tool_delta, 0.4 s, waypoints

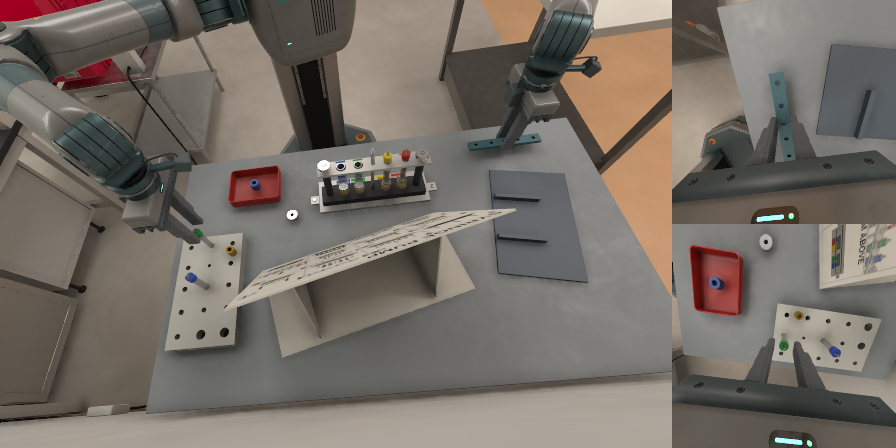R -359 549 289, 0 100 0, 7 0 -100, 34. L 356 623 538, 0 100 1, 7 1 -100, 23. Camera 659, -9 88 46, 99 10 0

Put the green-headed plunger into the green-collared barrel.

R500500511500500500500 L500500499500500500490
